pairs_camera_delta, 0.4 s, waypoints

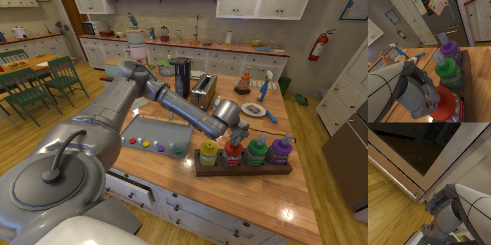R 220 1074 478, 0 76 65, -23 63 -74, 30, tips 15 28 134, 25 74 135, 6 74 135, -11 74 131. L 243 83 666, 1 76 65, -78 41 -47, 24, tips 15 -29 133, 26 -69 135, 5 -70 133, -11 -47 60. Base. Head 35 40. Camera 1602, 0 -77 -64

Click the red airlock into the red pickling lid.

R: position x=+1 y=-1 z=+0 rotation rx=-0.1 ry=+0.0 rz=+0.0 grip=-1 thumb thumb_x=+0 thumb_y=+0 thumb_z=+0 index index_x=+0 index_y=+0 index_z=+0 | L: position x=+0 y=-2 z=-2 rotation rx=-1.0 ry=+0.4 rz=+0.9 grip=+3 thumb thumb_x=-1 thumb_y=+2 thumb_z=+0 index index_x=+0 index_y=-1 index_z=+0 middle middle_x=-1 middle_y=+0 middle_z=+0 ring ring_x=+0 ring_y=+0 ring_z=+0 | base forward=+0 left=+0 turn_left=+0.0
